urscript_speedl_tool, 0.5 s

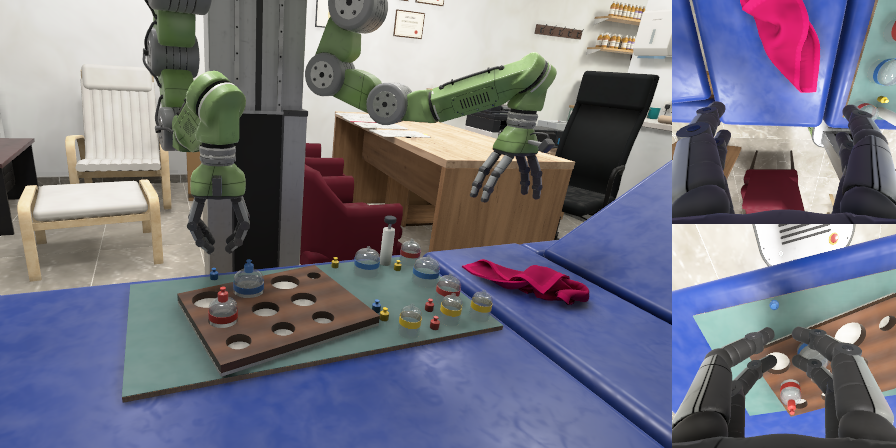R -190 325 753, 1 100 -1, 98 -1 19, 19, tips 18 -18 147, 18 17 146, -18 17 146, -18 -17 147. L 406 248 965, 0 100 0, -92 0 -38, 126, tips 18 74 147, 18 -74 147, -18 -74 147, -18 74 147. Base. Camera 1134, 3 34 94, 100 -7 0

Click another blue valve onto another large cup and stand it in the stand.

speedl(in_tool([0.031, -0.024, 0.089, 0.01, 0.00, 0.00]), a=5) # right
rq_move(216) # right
set_thumb([0.000, 0.000, 0.000]) # right
set_index([0.000, 0.000, 0.000]) # right
set_middle([0.000, 0.000, 0.000]) # right
set_ring([0.000, 0.000, 0.000]) # right
speedl(in_tool([0.000, 0.001, 0.000, 0.00, 0.00, 0.00]), a=5) # left
rq_move(0) # left
set_thumb([0.000, 0.000, 0.000]) # left
set_index([0.000, 0.000, 0.000]) # left
set_middle([0.000, 0.000, 0.000]) # left
set_ring([0.000, 0.000, 0.000]) # left
set_base([0.000, 0.000, 0.000])
